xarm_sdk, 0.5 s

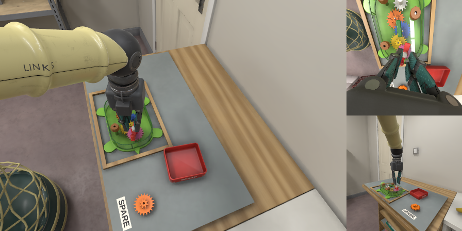R 743 -240 120, 1 0 -100, 86 -50 1, 18. Camera 668 -559 594, 32 49 -81, 88 -48 6
arm.set_servo_cartesian([742.9, -240.4, 119.6, 179.5, -0.3, 59.7])
arm.set_gripper_position(134)

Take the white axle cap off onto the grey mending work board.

arm.set_servo_cartesian([744.3, -238.4, 88.9, 179.9, -0.3, 56.7])
